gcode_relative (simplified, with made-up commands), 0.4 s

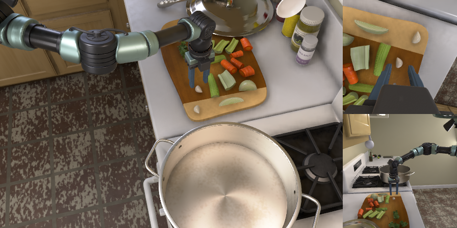R 470 319 64, 0 0 -100, -57 -82 0, 37. Camera 804 -307 971, -32 44 -84, 84 53 -4

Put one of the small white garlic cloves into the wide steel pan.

G91 G1 X-1.3 Y1.2 Z-35.9 A-0.2 B-0.4 C-0.6 S31.0
